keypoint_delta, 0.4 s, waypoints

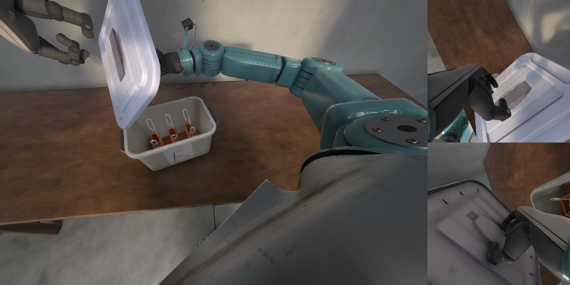R -209 141 335, -63 -57 -53, -70 71 6, 22, tips 17 21 106, 17 73 107, 6 44 70. L -234 118 313, 63 57 53, 70 -71 -6, 19, tips 17 -23 107, 17 -70 108, 6 -44 74. Base. Head -40 54. Camera 490, 0 81 58, 100 0 0

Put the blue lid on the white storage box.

R500500500497503500503496500t500502500i500497499m500500500 L527525528497505498503499497t499500500i500500500m500500501 B500500500
